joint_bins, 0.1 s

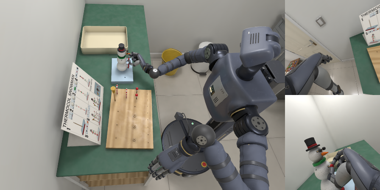R joints 2 42 -21 108 -52 -76 151, 549 -447 136, 93 -25 -26, -14 -91 39, 2, tips 18 33 106, 18 56 108, 7 43 67, -10 41 59, -22 40 54. L joints 96 69 -65 124 73 -105 70, 462 316 349, 0 0 -100, -92 -38 0, 96, tips 15 12 123, 21 -106 124, 4 -106 125, -13 -107 122, -28 -104 102. Torso joints 691. Base. Camera 619 469 1090, -12 -53 -84, -99 11 7

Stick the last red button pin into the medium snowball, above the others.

128 128 128 128 128 128 128 0 128 128 128 128 128 128 128 128 128 128 128 128 128 128 128 128 128 128 128 128 128 128 255 128 128 128 128 128 128 128 128 128 128 128 128 128 128 128 128 128 128 128
